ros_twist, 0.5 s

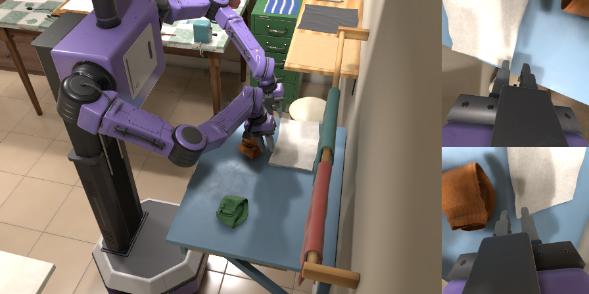R 500 90 838, 29 0 -96, 96 0 29, 22. L 499 275 837, 26 3 -96, -96 -10 -26, 22. Base. Camera 648 -963 1865, -21 69 -70, 97 26 -3

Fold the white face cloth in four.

right_twist: {linear: {x: -0.010, y: -0.062, z: 0.087}, angular: {x: 0.00, y: -0.03, z: 0.00}}
right_gripper: {position: 0.022}
left_twist: {linear: {x: 0.013, y: -0.027, z: 0.050}, angular: {x: -0.05, y: 0.11, z: 0.42}}
left_gripper: {position: 0.022}
cmd_vel: {linear: {x: 0.000, y: 0.000}, angular: {z: 0.000}}
